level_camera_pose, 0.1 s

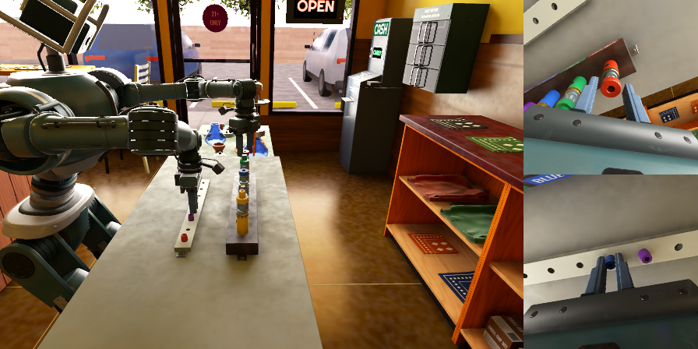R -197 478 854, 0 100 0, 5 0 -100, 15. L -52 370 1054, 0 100 0, 63 0 78, 40. Base. Camera 506, 1 40 92, 100 -2 0
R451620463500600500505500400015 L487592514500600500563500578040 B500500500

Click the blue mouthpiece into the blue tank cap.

R451620463500600500505500400000 L487592514500600500564500577040
